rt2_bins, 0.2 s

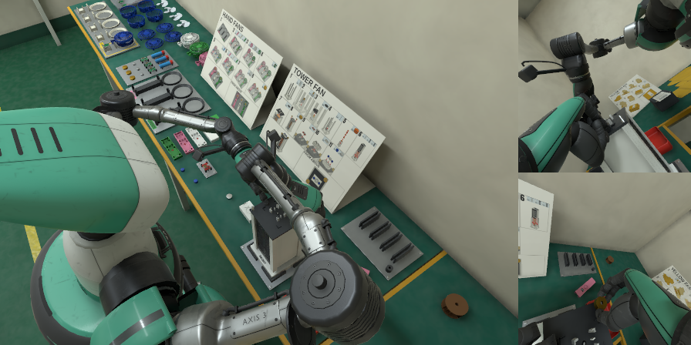R 426 -93 250, 1 0 -100, 71 -71 1, 16, tips 13 30 124, 24 61 125, 6 60 125, -10 43 56, -22 41 51. L 378 0 239, 0 -71 -71, 2 71 -71, 0, tips 21 -44 80, 17 -51 125, 6 -43 75, -10 -40 66, -22 -39 60. Base. Camera 117 -419 985, 31 53 -79, 83 -55 -4

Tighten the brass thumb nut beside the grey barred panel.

0 128 128 126 128 130 138 253 127 123 130 129 131 129 128 129 128 128 128 128 128 128 128 128 128 128 128 128 128 255 128 128 128 128 128 128 128 128 128 128 128 128 128 128 128 128 128 128
